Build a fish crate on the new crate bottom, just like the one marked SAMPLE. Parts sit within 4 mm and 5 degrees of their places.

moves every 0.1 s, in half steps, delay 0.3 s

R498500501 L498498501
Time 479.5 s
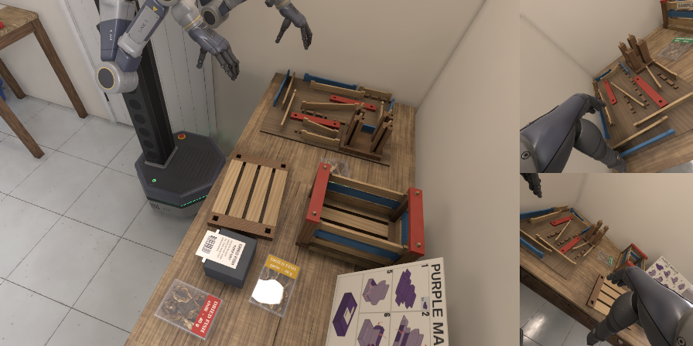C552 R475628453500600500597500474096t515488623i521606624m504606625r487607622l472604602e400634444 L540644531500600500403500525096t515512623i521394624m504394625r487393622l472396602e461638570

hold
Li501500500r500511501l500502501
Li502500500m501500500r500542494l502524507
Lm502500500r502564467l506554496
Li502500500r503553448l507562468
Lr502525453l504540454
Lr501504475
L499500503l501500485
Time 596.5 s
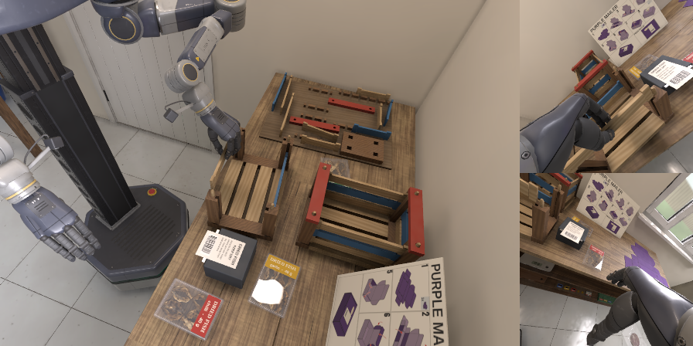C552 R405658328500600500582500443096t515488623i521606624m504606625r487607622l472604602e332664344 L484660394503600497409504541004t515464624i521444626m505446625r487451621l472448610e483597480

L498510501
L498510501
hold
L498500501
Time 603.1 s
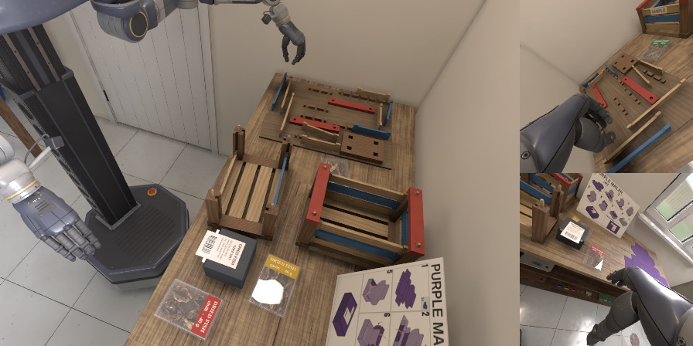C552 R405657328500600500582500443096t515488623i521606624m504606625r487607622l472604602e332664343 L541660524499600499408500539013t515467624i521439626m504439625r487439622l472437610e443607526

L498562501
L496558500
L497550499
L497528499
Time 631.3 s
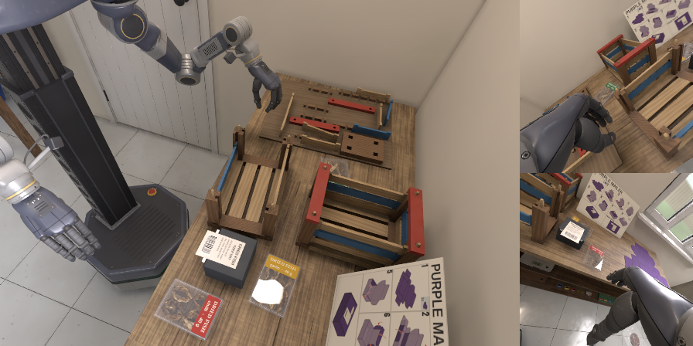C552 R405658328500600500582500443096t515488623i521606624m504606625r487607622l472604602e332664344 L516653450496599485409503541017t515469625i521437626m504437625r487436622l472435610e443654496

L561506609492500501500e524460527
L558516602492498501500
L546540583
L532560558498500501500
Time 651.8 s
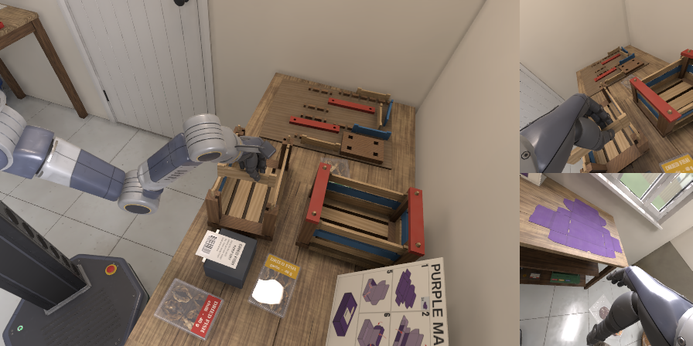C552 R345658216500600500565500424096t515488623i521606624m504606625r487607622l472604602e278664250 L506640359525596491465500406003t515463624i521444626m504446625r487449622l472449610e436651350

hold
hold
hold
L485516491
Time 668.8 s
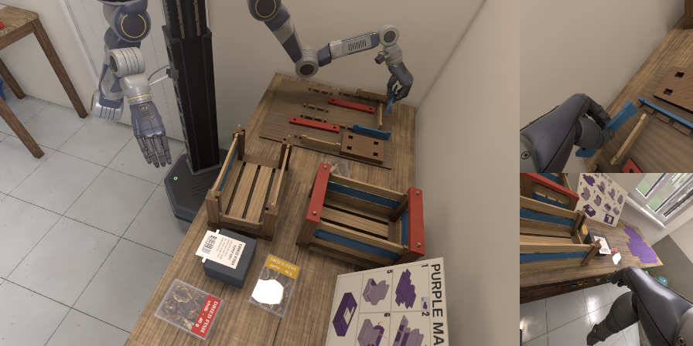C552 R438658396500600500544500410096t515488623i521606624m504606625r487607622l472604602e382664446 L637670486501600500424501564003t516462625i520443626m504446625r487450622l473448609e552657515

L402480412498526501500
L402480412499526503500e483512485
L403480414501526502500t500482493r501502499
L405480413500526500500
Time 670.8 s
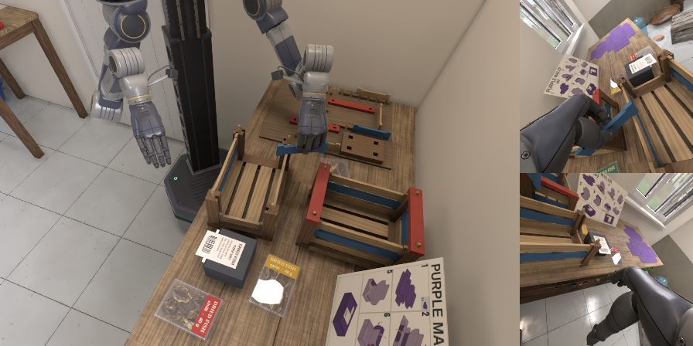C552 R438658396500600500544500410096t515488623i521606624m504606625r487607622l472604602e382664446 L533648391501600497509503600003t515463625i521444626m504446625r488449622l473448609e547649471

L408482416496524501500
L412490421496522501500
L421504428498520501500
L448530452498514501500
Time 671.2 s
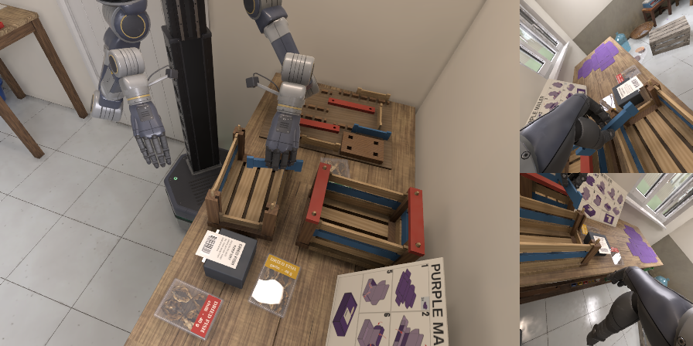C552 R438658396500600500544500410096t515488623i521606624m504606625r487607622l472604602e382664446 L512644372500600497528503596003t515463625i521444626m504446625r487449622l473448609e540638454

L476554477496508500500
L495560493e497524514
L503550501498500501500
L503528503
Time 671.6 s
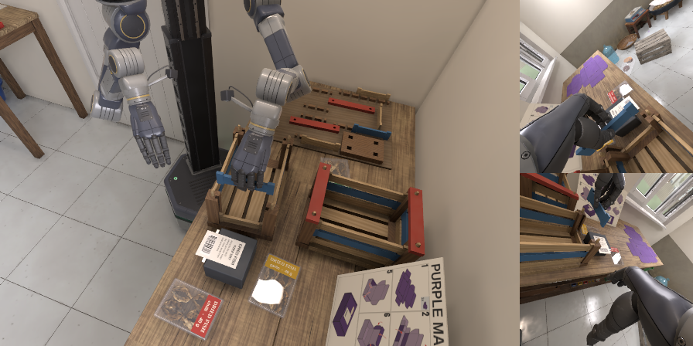C552 R437658396500600500544500410096t515488623i521606624m504606625r487607622l472604602e382664446 L497648358499600497540503592003t515463625i521444626m504445625r487449622l473448609e533635448

hold
hold
hold
hold
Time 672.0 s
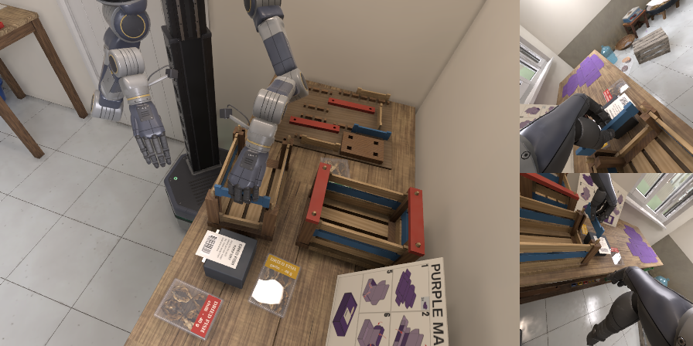C552 R438658396500600500544500410096t515488623i521606624m504606625r487607622l472604602e382664447 L497657358499600496540504591003t515463625i521444626m504445625r487449622l473448609e533638450

hold
L501498504
L504498505
hold
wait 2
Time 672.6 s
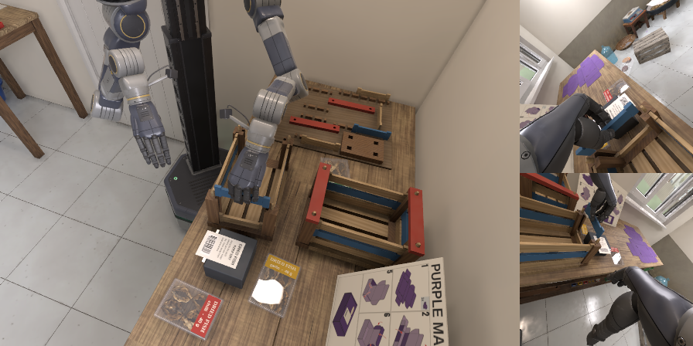C552 R438658396500600500544500410096t515488623i521606624m504606625r487607622l472604602e382664447 L497657358499600496540504591003t515463625i521444626m504445625r487449622l473448609e533638450

L500508504503498501500
L500516504507494501500
L501516504
L501508502
L501508504
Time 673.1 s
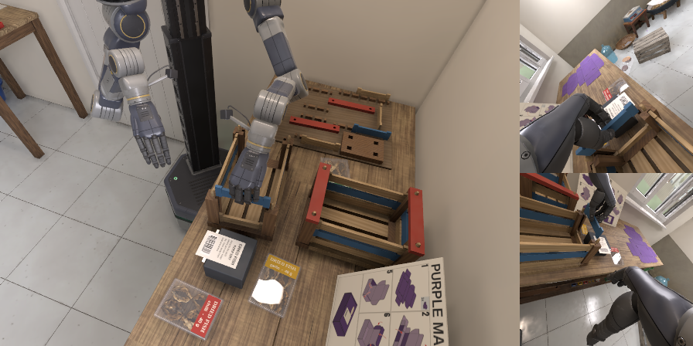C552 R438658396500600500544500410096t515488623i521606624m504606625r487607622l472604602e382664447 L497659358499600498539502592003t515463625i521444626m504445625r487449622l473448609e532638450

L500508504
L501510502
L501510502
hold
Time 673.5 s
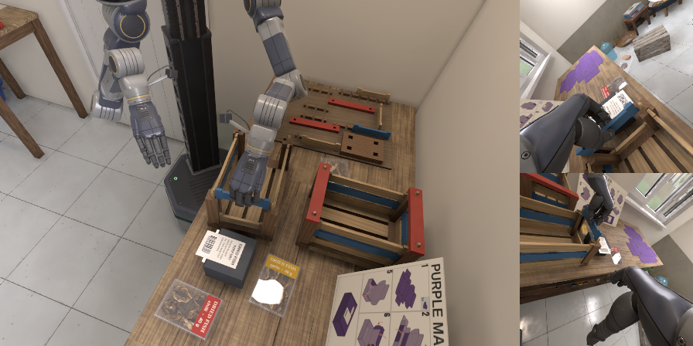C552 R438658396500600500544500410096t515488623i521606624m504606625r487607622l472604602e382664447 L497661359499600499538501592003t515463625i521444626m504446625r488449622l473448609e532639451

hold
hold
hold
hold
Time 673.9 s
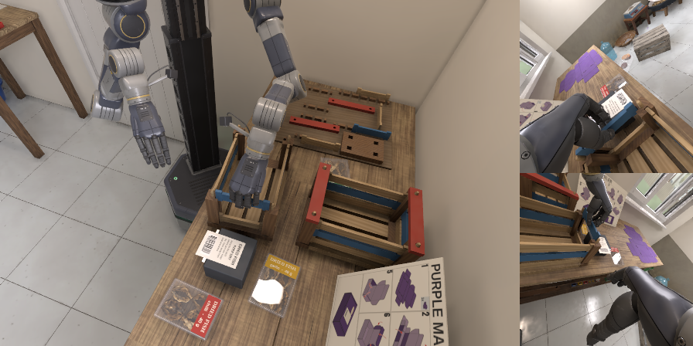C552 R438658396500600500544500410096t515488623i521606624m504606625r487607622l472604602e382664447 L497663358499600499538502592003t515463625i521444626m504445625r487449622l473448609e532640451

L501524502501500502500t501482493i499511496
L501550502
L499568503501500502500
L499570503501500502500
L501560502
L501542502
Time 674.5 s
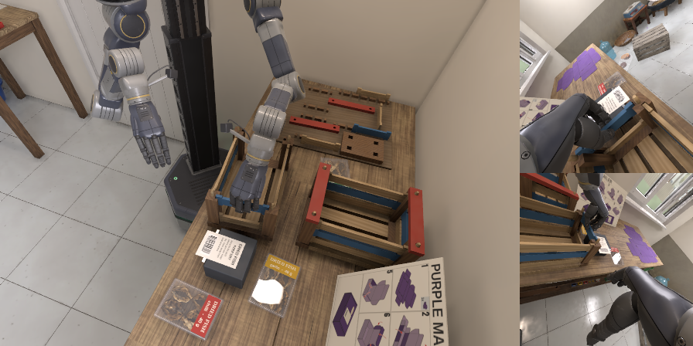C552 R438658396500600500544500410096t515488623i521606624m504606625r487607622l472604602e382664447 L497672358497600500538501592003t515462624i521443626m504445625r487449622l473448609e531643453

L501520504
hold
hold
L501500502
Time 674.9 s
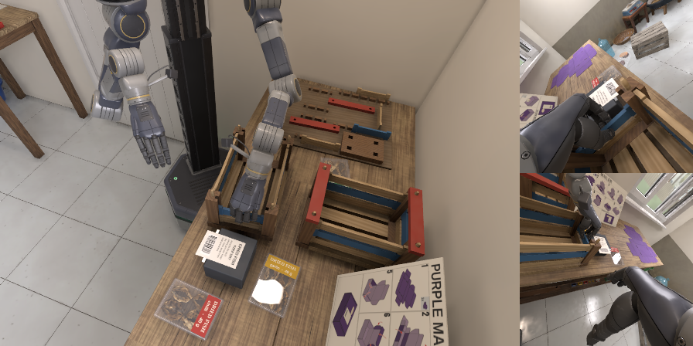C552 R438658396500600500544500410096t515488623i521606624m504606625r487607622l472604602e382664447 L497682358497600500538501592003t516462624i521443626m504445625r487449622l473448609e529646455

Lt500487496i500509497m500501500
Lt500496499i500503499r500501500
Lt500501500i500499500m500499500r500499500l500499500
Lt500502500i499498500m500498500r500498500l500498500
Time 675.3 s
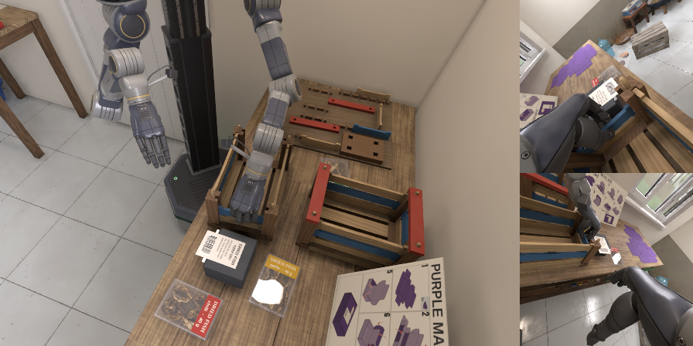C552 R438658396500600500544500410096t515488623i521606624m504606625r487607622l472604602e382664447 L497682358497600500538501592003t516462624i521443626m504445625r487449622l473448609e529646455

Lt500503500i500497500m500496500r500496500l500496500
Lt500504500i500496500m500495500r500495500l500495500
Li500496500m500495500r500492499l500493500
Lr500493500l500493500
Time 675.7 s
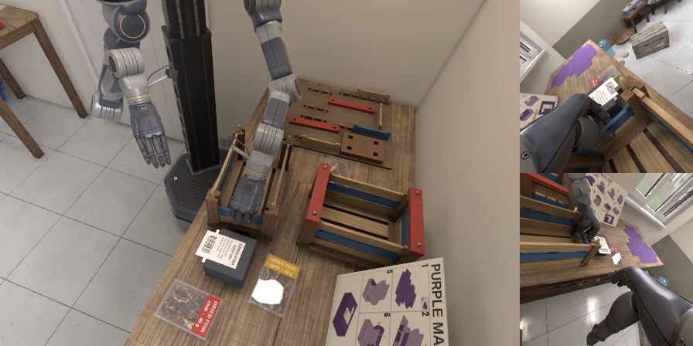C552 R438658396500600500544500410096t515488623i521606624m504606625r487607622l472604602e382664447 L497682358497600500538501593008t516465625i521441626m504443625r487447622l473446609e529646455

Li500499499r500495500l500493500
hold
Li500501500
Lt499500500
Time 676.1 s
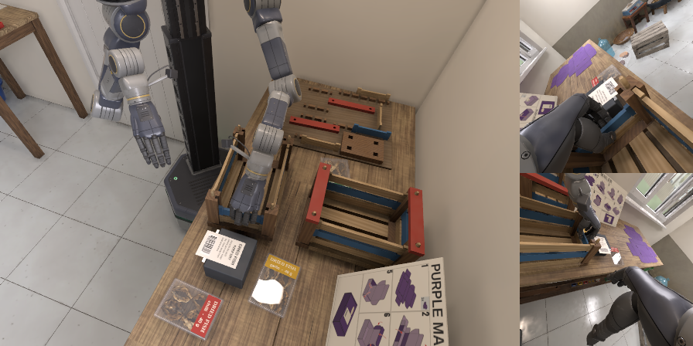C552 R438658396500600500544500410096t515488623i521606624m504606625r487607622l472604602e382664447 L497682358497600500538501593015t516468625i521438626m504438625r487438622l473438609e529646455

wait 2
L499470503
L499440503
L501422502
L504414505e517466478
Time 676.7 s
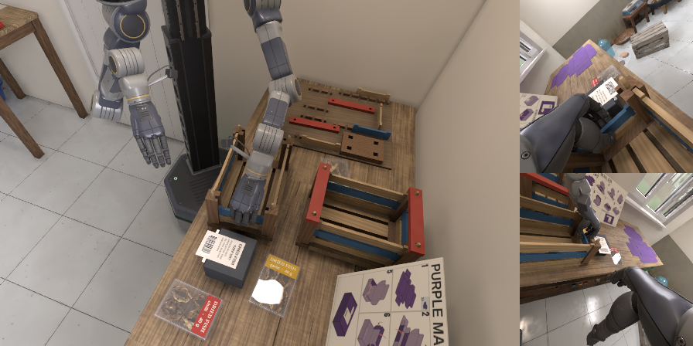C552 R438658396500600500544500410096t515488623i521606624m504606625r487607622l472604602e382664447 L497682358497600500538501593015t515468625i521438626m504438625r487438622l473436609e530645455

L510412515
L523418530
L545446557
L566474583502502499500t500501500i500499500m500499500r500499500l500499500
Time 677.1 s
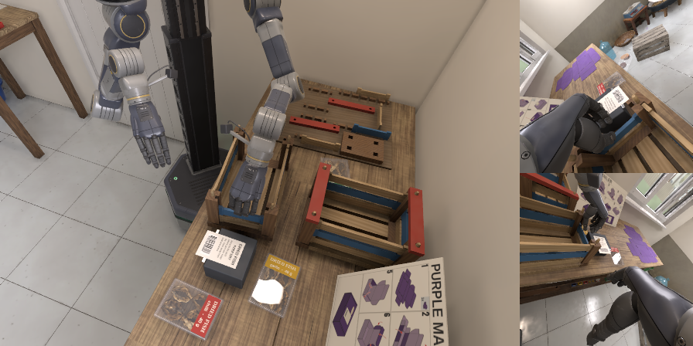C552 R438658396500600500544500410096t515488623i521606624m504606625r487607622l472604602e382664446 L497664359497600500538501593015t515468625i521438626m504438625r487438622l473436609e533640452

L576496599
L580504602
L580506602502502499500
L578506602e527536578
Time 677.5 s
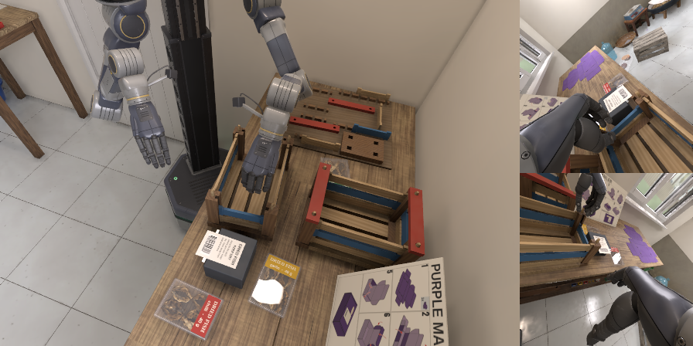C552 R438658396500600500544500410096t515488623i521606624m504606625r487607622l472604602e382664446 L508654372497600500538501592016t515468625i521438626m504438625r487437622l473435609e541645461

L578506602502502499500
L578506602
L580506602502502499500
L580506602501504497500
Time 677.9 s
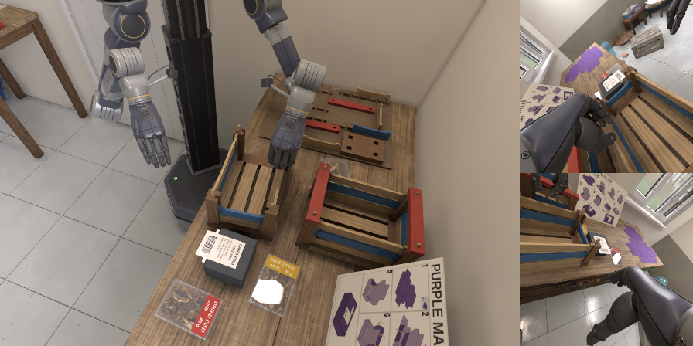C552 R438658396500600500544500410096t515488623i521606624m504606625r487607622l472604602e382664446 L525655394498600500539501592017t515469625i521438626m504437625r487437622l473435609e546654478

L578506602
L578506602t500501500i500499500m500499500r500499500l500499500
L579506600502502499500e509504565
L578510598e524494581
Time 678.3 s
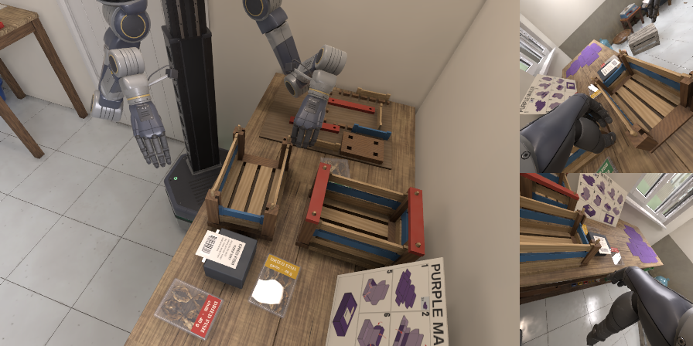C552 R438658396500600500544500410096t515488623i521606624m504606625r487607622l472604602e382664446 L543656416499600499540501591017t515469625i521438626m504437625r487437622l473435609e545660493

L572524592502502499500e518492588
L560542579e501496582
L541558554e477508557
L524568533
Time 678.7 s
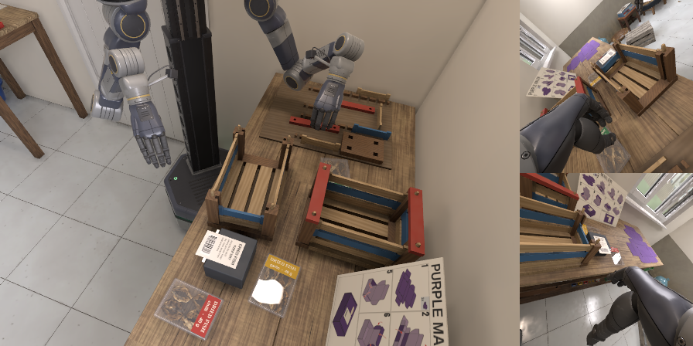C552 R438658396500600500544500410096t515488623i521606624m504606625r487607622l472604602e382664446 L560659438500600500541501591019t514470625i521437626m504436625r487436622l473434609e548660510

L511570517
L505566507
L501560502
L498550501
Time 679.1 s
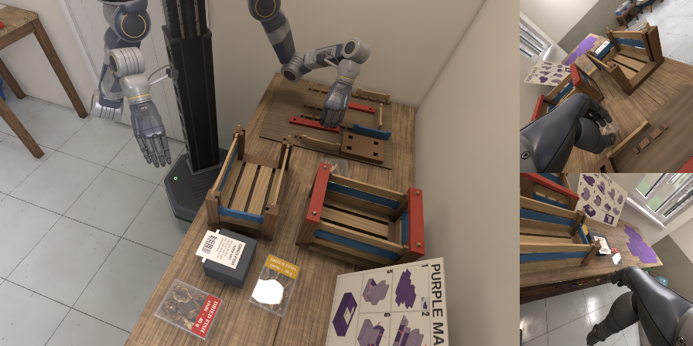C552 R438657396500600500544500410096t515488623i521606624m504606625r487607622l472604602e382664446 L568672448499600500542500591019t514470625i521437626m504436625r487436622l473434609e540664518

L498528501499500498500
L499508503
hold
hold
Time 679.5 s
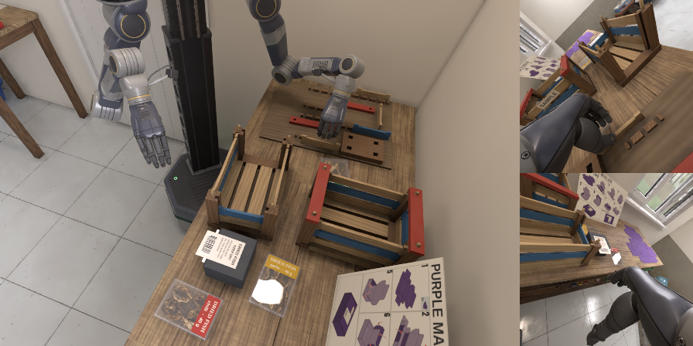C552 R438658396500600500544500410096t515488623i521606624m504606625r487607622l472604602e382664446 L569684448499600500542500591019t514470625i521437626m504436625r487436622l473434609e534666518

hold
hold
hold
L497498499
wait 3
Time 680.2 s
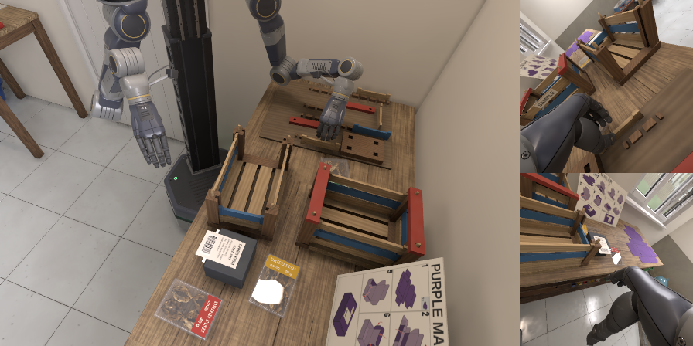C552 R438658396500600500544500410096t515488623i521606624m504606625r487607622l472604602e382664446 L569685448500600500542500591019t514470625i521437626m504436625r487436622l473434609e534667518

L498522501
L496544500
L496550500500502500500
L498544501
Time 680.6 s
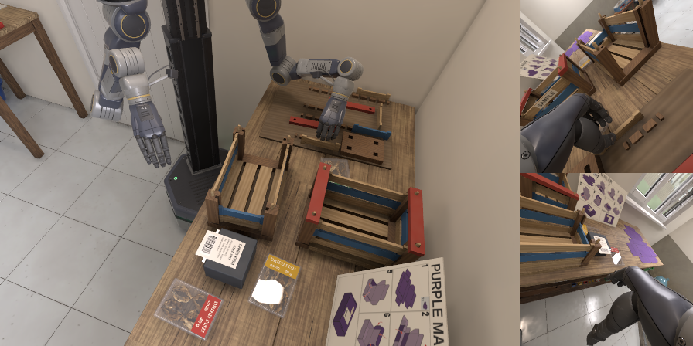C552 R438658396500600500544500410096t515488623i521606624m504606625r487607622l472604602e382664446 L568687448500600500542500591019t514470625i521437626m504436625r487436622l473434609e533667518

L499526503
hold
hold
Lt501494500i500506500m500504500r500505500l500503500
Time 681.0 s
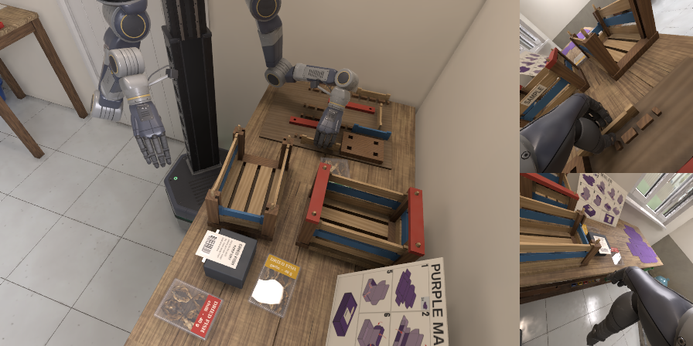C552 R438658396500600500544500410096t515488623i521606624m504606625r487607622l472604602e382664446 L568696448500600500543500590019t514470625i521437626m504436625r487436622l473434609e528669517

L500500500t501493500i500507500m500505500r500506500l500504500
L500502500i500507500m500505500r500506500l500504500
Lt500494500i500507500m500505500r500506500l500504500
Lt500499499i500502499m500505500r500506500l500504500
Li500502499m500505500r500506500l500504500
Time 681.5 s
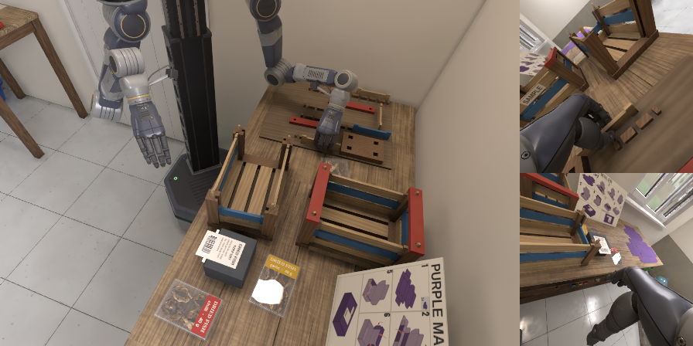C552 R438658396500600500544500410096t515488623i521606624m504606625r487607622l472604602e382664446 L568696448500600500543500590008t515465625i521442626m504441625r487441622l472437609e528669517

Lm500505500l500504500
Lt500493499i500505499m500500499r500505499l500508500
Lt501486497i500508498m500500499
Lt501480494i499511496m500502498
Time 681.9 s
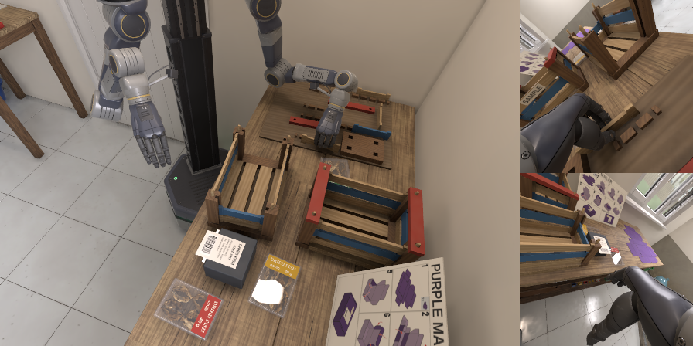C552 R438658396500600500544500410096t515488623i521606624m504606625r487607622l472604602e382664446 L568696448500600500543500590006t515465625i521444626m504446626r487448622l472442609e528669517

Lt501480492i499512495m501504498r501503499
Li499513495r501504498l500501500
Lt501481493
hold
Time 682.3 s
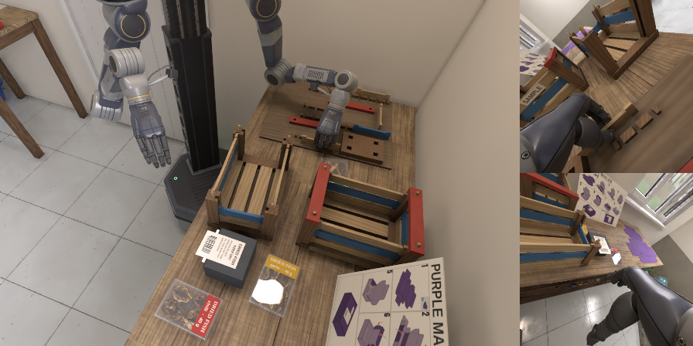C552 R438658396500600500544500410096t515488623i521606624m504606625r487607622l472604602e382664446 L568696448500600500543500590003t516463625i521444626m504446625r487449622l472449609e528669517

hold
L497470503
L493440505e525492507
L481420507e525490509
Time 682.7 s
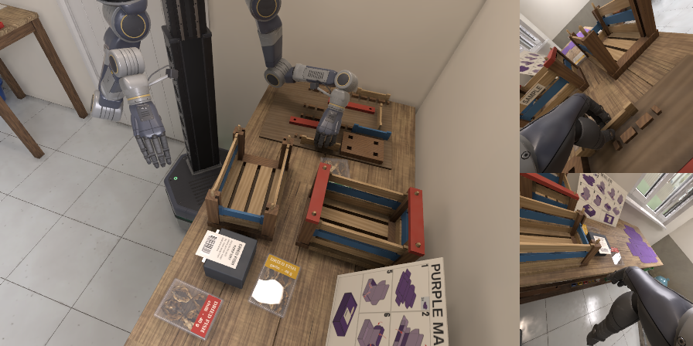C552 R438658396500600500544500410096t515488623i521606624m504606625r487607622l472604602e382664446 L568696448500600500543500590003t516463625i521444626m505446625r487450622l472449609e528669517

L466410516e517492506
L443406525e503498503
L425408533498498501500e500500511
L415410534e515490531
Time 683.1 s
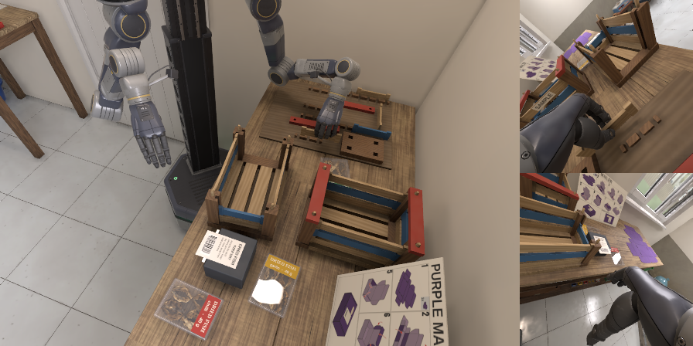C552 R438657396500600500544500410096t515488623i521606624m504606625r487607622l472604602e382664446 L564680450500600500543500590003t516463625i521444626m505446625r487450622l472449609e533667518

L410410534e540472546
L408410524e568454552
L404414508499498503500e599430547
L403426479e626406518
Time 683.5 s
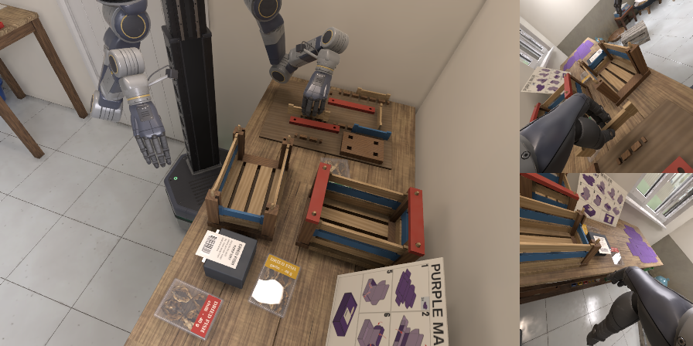C552 R438658396500600500544500410096t515488623i521606624m504606625r487607622l472604602e382664446 L547660456501600499542501591003t516463625i521444626m505446625r487450622l472449609e536664524

L406442448500500504500e629402457
L419464416500500504500e602424394
L433484393497498503500e563450367
L444504387e528472377
